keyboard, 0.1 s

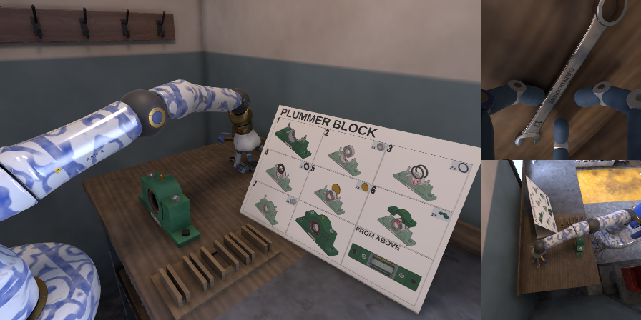R 47 431 850, 22 96 19, 72 -29 63, 36, tips 0 -26 133, 22 13 133, -22 13 133. Base. Camera 1292, 0 43 90, 100 -1 0

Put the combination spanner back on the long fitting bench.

> a2 r8 s2
